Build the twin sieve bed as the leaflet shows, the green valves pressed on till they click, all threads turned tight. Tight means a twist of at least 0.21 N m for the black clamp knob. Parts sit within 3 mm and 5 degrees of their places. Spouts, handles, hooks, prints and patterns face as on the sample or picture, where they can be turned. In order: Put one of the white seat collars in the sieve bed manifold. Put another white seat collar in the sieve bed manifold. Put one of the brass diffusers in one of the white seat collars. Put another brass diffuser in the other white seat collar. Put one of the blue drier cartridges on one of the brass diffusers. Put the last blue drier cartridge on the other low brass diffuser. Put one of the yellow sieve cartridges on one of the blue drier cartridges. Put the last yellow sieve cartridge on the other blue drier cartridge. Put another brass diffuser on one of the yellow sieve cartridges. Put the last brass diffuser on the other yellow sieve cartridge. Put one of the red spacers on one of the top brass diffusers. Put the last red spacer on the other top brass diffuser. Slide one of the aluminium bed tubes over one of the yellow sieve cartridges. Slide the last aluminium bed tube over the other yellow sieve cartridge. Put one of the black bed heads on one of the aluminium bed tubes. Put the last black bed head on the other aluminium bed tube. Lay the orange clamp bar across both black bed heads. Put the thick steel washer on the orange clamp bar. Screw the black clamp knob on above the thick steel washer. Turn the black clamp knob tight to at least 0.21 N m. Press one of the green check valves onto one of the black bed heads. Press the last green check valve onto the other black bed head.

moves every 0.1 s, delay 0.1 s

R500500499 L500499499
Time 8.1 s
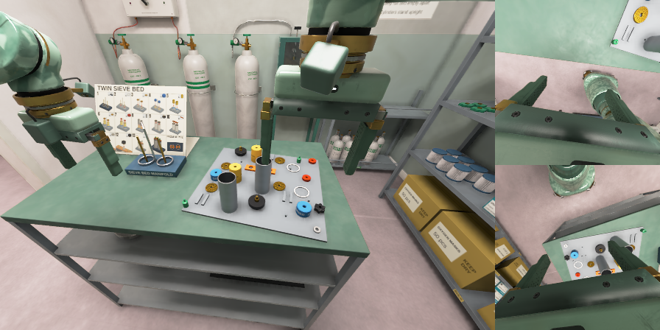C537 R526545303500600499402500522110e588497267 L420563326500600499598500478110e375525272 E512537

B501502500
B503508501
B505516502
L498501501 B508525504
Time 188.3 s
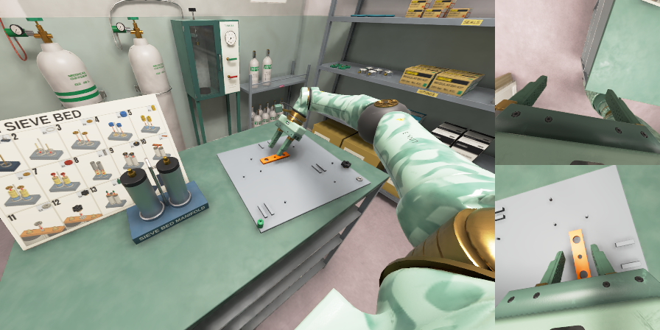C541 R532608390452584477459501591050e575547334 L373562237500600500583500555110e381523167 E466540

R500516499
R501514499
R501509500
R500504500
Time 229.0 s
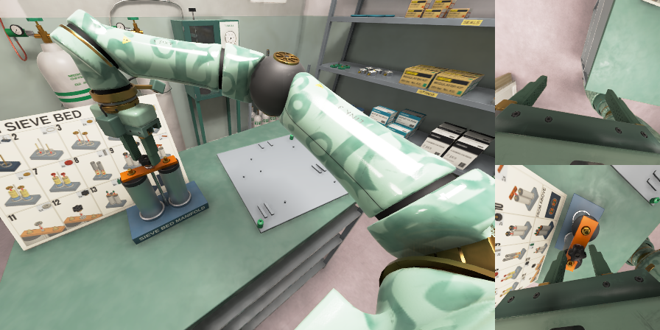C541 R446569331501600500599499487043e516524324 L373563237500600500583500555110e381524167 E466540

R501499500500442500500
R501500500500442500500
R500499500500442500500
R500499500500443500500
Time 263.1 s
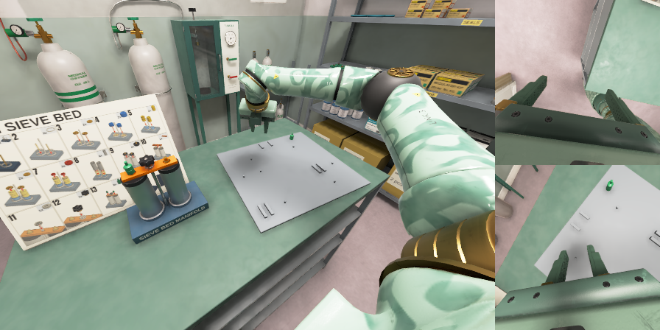C541 R521588398510590542598499478037e574534333 L373563237501600500583500555110e381524167 E466540

R539516534504492500500
R539516534504492500500
R539516534504492500500
R539516535504492500500
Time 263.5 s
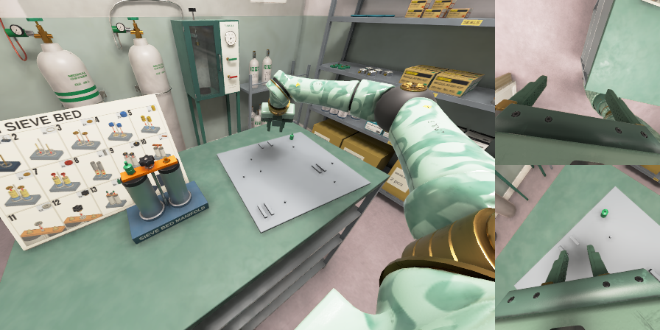C541 R537595412506588548599499490037e581540331 L373563237500600500583500555110e381524167 E466540

R538516535504492500500
R536516532504493500500
R532514529504493500500
R525510522503495500500
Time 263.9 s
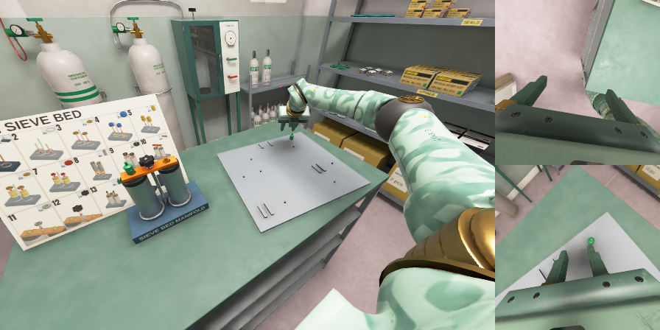C541 R553602425501585552600499501037e582545331 L373563237500600500583500555110e381524167 E466540

R517506515502497500500
R508503508502498501500
hold
hold
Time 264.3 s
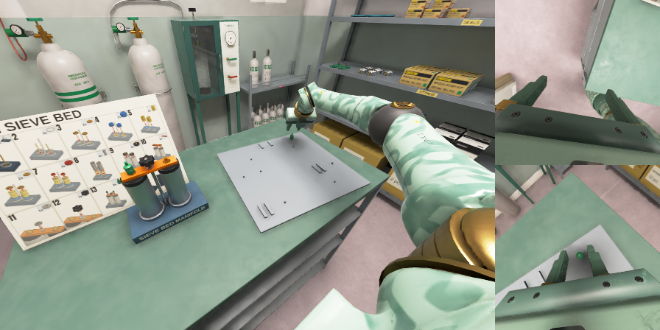C541 R558604429498584554600499504037e581547331 L373563237500600500583500555110e381524167 E466540

R500499500
hold
hold
R499505500
R499512500
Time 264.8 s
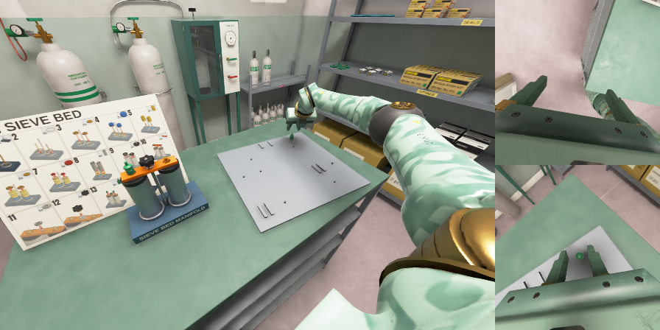C541 R558604429498584554600499504037e581547332 L373563237500600500583500555110e381524167 E466540

R500519500
R500522499
R500518499
R500511499
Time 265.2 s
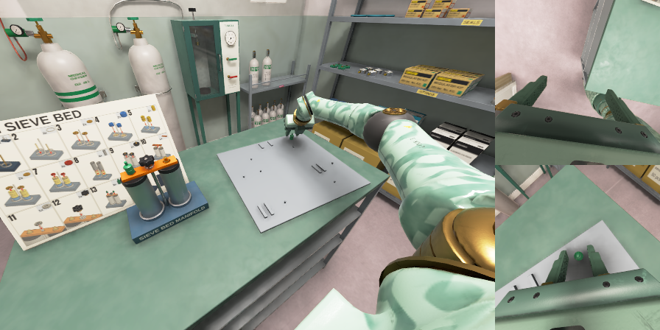C541 R558612429498584554600499504037e579551332 L373563237500600500583500555110e381524167 E466540

R500505500
hold
hold
R501499499500500500463
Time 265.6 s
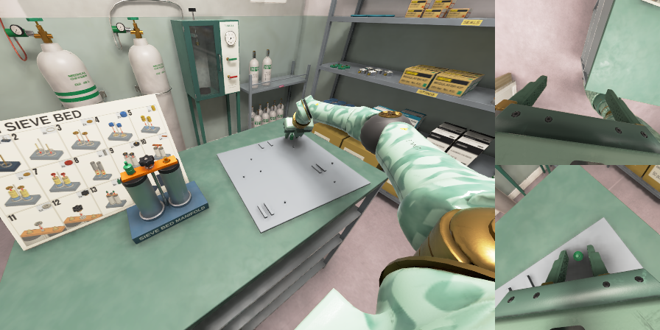C541 R558614429498584554600499504037e578552332 L373563237500600500583500555110e381524167 E466540

hold
hold
hold
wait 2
R500493500500498500500
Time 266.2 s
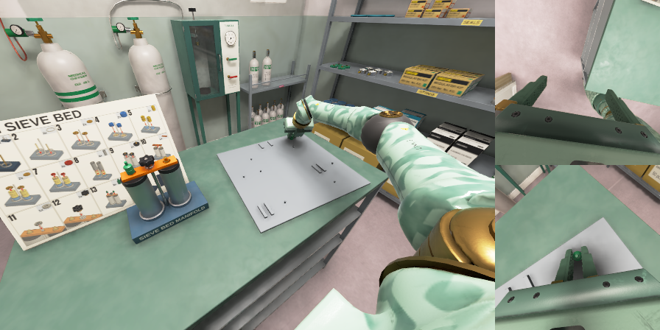C541 R558614429498584554600499504016e579552332 L373563237500600500583500555110e381524167 E466540

R499484499500497500500
R496471497500494500500
R491462493500490500500
R481463483499485500500
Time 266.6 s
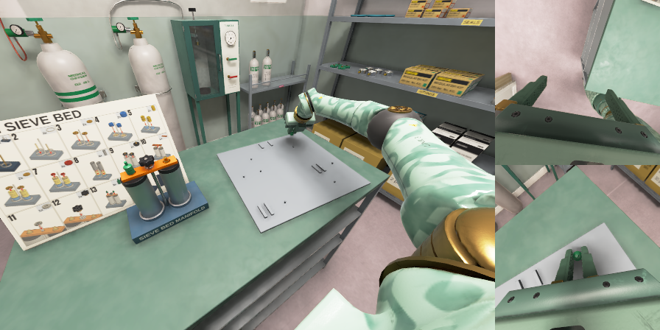C541 R556603428494584554599499513016e582547331 L373563237500600500583500555110e381524167 E466540

R470470473499483500500
R463476467500481500500e519487492
R460479464500481500500
R459480463499481501500
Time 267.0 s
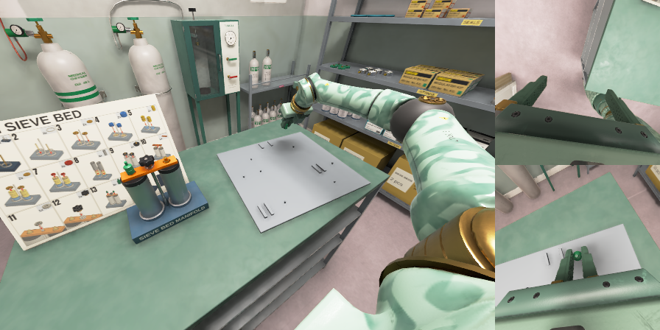C541 R541593416481584550593499538016e590542327 L373563237500600499583500555110e381524167 E466540

R459481463499480501500
R459481462499480500500
R459481462500480500500
R458480462500480501500
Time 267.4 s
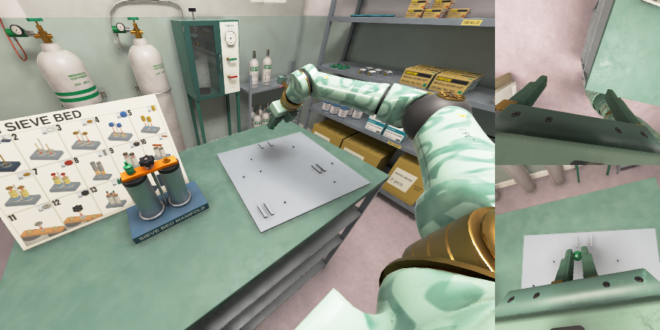C541 R524585401468584543579499562016e593540326 L373563237500600499583500555110e381524167 E466540

R458481461499480501500
R459482461499481500500
R458482461500481500500e489490505
R459484462500480500500
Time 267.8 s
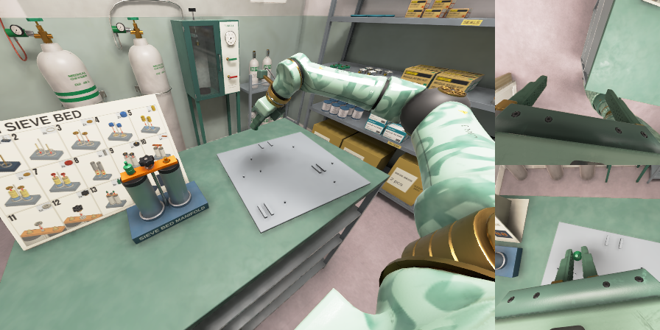C541 R507577385457584532559499581016e590537327 L373563237500600499583500555110e381524167 E466540

R459485461499480500500
R459487461499480501500
R459488461499481501500
R459489461500481500500
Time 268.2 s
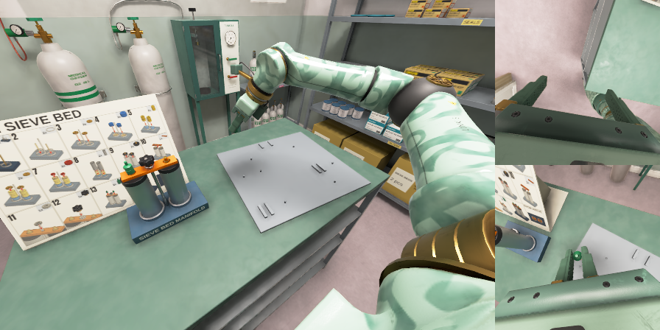C541 R489571370449584518533500594016e582534330 L373562237500600500583500555110e381524167 E466540

R459490460500481500500
R459491460500481501500
R459493460500481501500
R459494460500481500500e467493505
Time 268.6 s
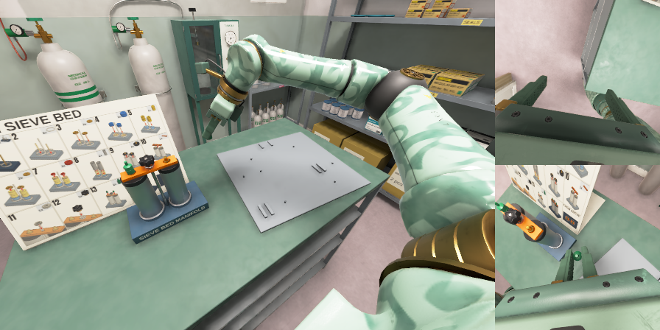C541 R472568353446584503506500600016e570532334 L373562237500600499583500555110e381524167 E466540

R460494460499481500500e463493504
R464495464499482500500e466494502
R469496470500485501500
R478496478500490501500
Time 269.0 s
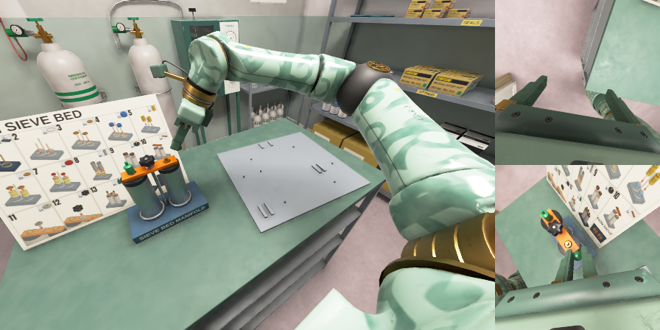C541 R456566339448584489481501598016e556530335 L373563237500600499583500555110e381524167 E466540

R487497486500494501500
R495499494500497500500
R499500498
hold
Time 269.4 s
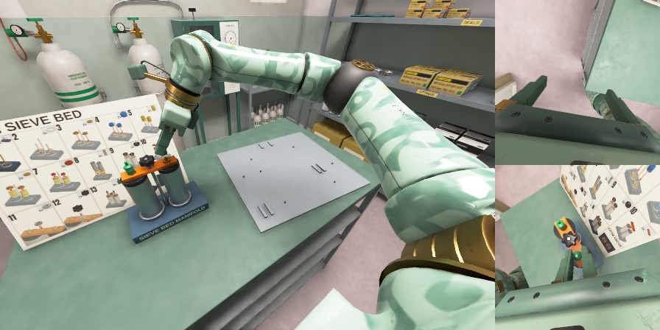C541 R452566335448584486475501597016e552529335 L373563237500600500583500555110e381524167 E466540

hold
R500503500
R500508500
R500510500
R500510500
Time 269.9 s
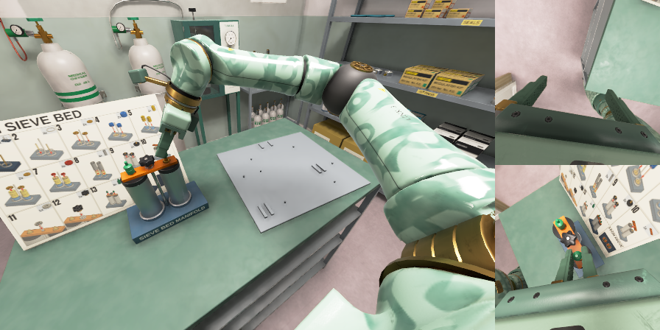C541 R452568335448584486475501597016e552531335 L373563237500600500583500555110e381524167 E466540

R500509500
R500513500
R499514500
R498515500
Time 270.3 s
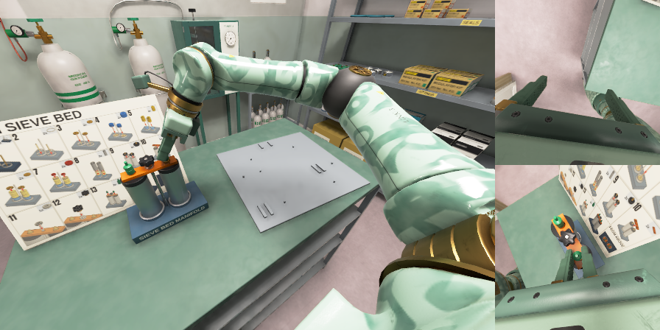C541 R452571336447584486475500597016e552532336 L373563237500600500583500555110e380524168 E466540

R498512500
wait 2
R499508500
R499505500
R500502500
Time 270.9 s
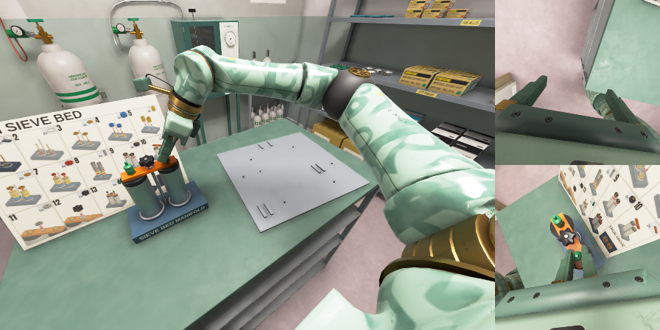C541 R452571336447584486475500597016e552532336 L373563237500600500583500555110e380524168 E466540

R500499500
R500498500
hold
hold
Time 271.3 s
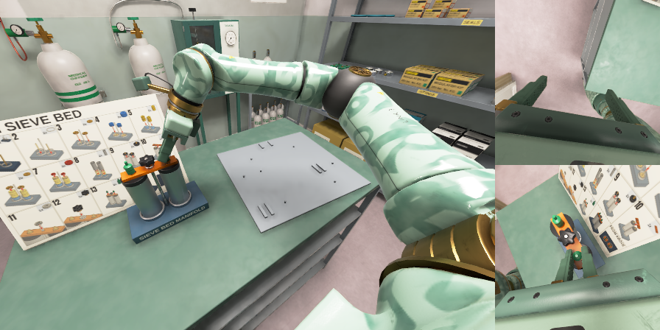C541 R452571335448584486475501597016e552532336 L373562237500600500583500555110e381524167 E466540

R500498500500500500511
hold
hold
hold
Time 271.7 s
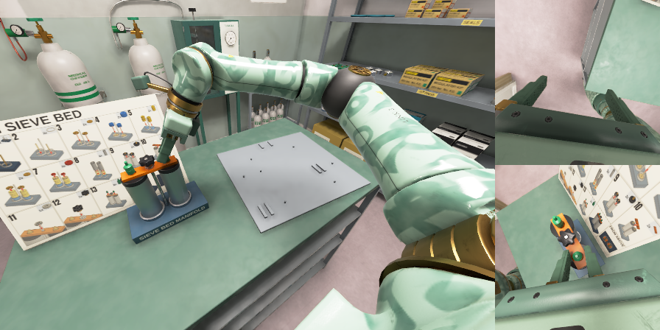C541 R452570336448584486475501597027e552532336 L373563237500600500583500555110e381524167 E466540

R501497500
R501491500
R503482500500500501500
R507474501500500502500
R516474504499500503540
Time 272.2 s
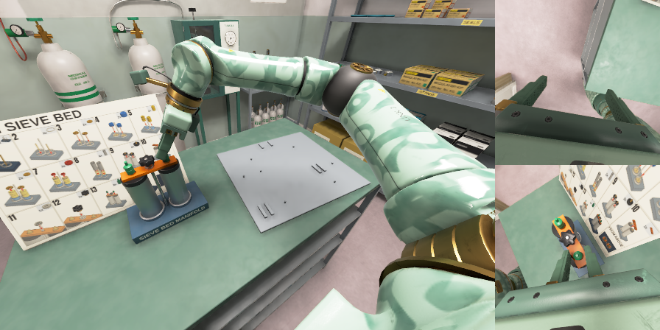C541 R453565336448584486475501597027e553529335 L373563237500600500583500555110e381524167 E466540

R528481507498500505540
R538488510498500507523
R545491512498500509500
R545490512498500509500
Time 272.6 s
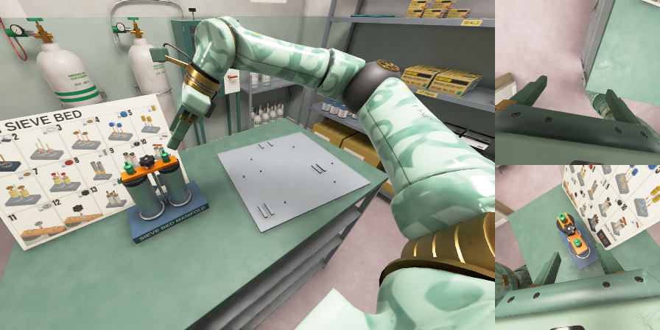C541 R465558339441579485476501597070e570531334 L373563237501600500583500555110e381524167 E466540

R541491510498500507500
R532493508498499505500
R521496505498499504500
R511498503
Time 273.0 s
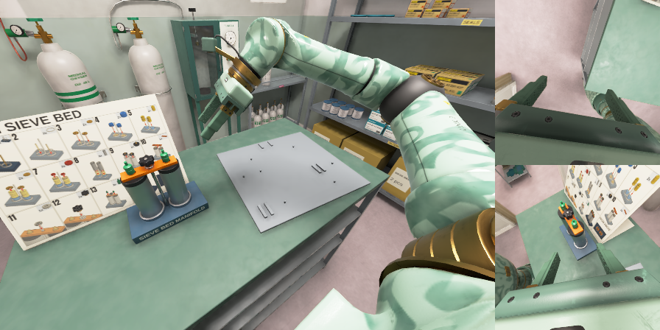C541 R481555343433572483475501597070e584535330 L373563237501600500583500555110e381524167 E466540

hold
hold
R500500499
hold
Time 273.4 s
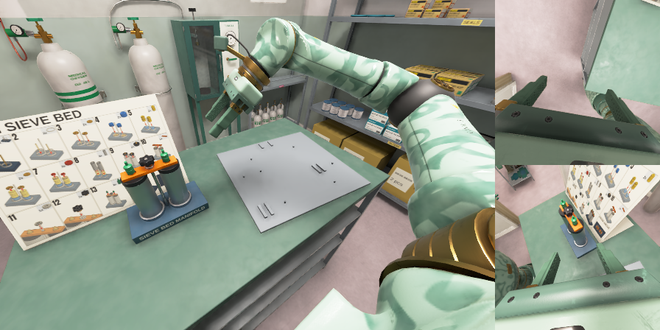C541 R482554343432571482475501597070e585536330 L373563237500600500583500555110e381524167 E466540

hold
hold
hold
hold
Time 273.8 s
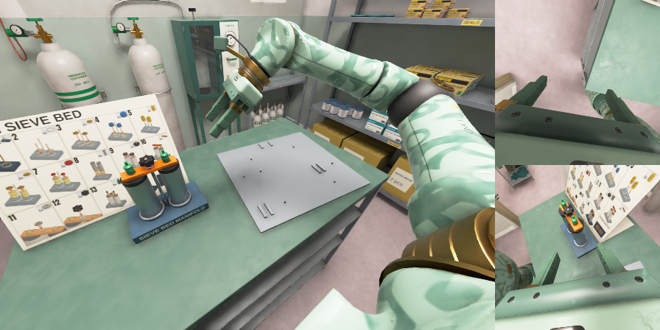C541 R482554343432571482475501597070e585536330 L373563237500600500583500555110e381524167 E466540

hold
hold
hold
hold
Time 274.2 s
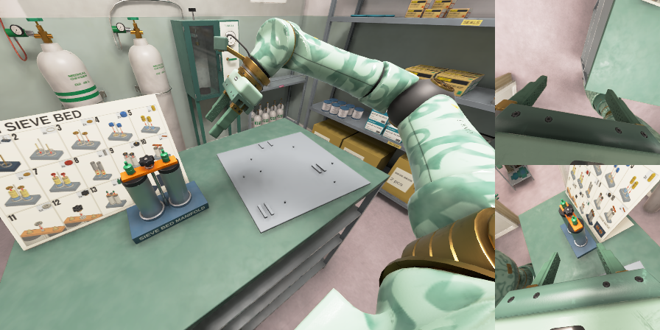C541 R482554343432571482475501597070e585536330 L373563237500600500583500555110e381524167 E466540

done
